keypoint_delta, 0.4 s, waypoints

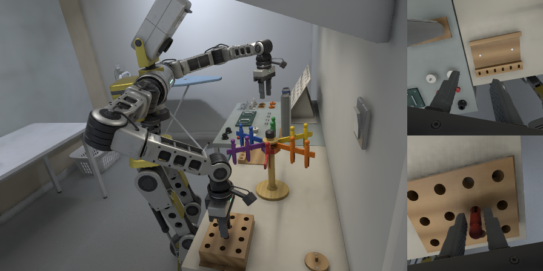R -12 555 577, -1 100 0, -31 -1 -95, 25. L 241 345 1169, 1 100 0, -68 0 -73, 45. Base. Camera 628, -5 40 91, 99 13 0

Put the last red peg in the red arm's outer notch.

R499500501494501474510501522 L500500500 B500500500
